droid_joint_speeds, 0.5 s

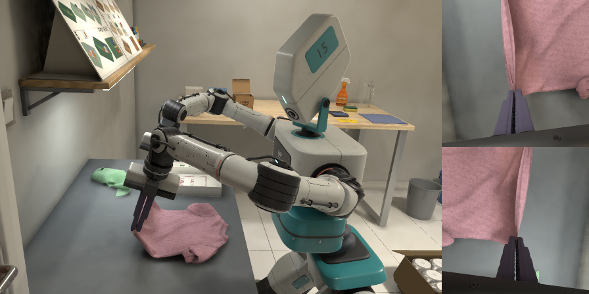R joints 111 20 -96 84 96 -81 -22, 554 -43 102, 30 8 -95, 95 -7 30, 4. L joints 117 40 -106 91 102 -76 -42, 564 185 101, 30 -11 -95, -95 1 -30, 3. Torso joints 194. Base. Camera 451 1064 632, -10 -94 -33, -99 9 5

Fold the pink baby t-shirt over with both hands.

[-0.19, -0.19, -0.08, -0.46, 0.01, 0.05, -0.29, 0.97, -0.20, -0.25, -0.09, -0.45, 0.06, 0.07, -0.24, 0.97, 0.002, 0.000, 0.000, 0.000]
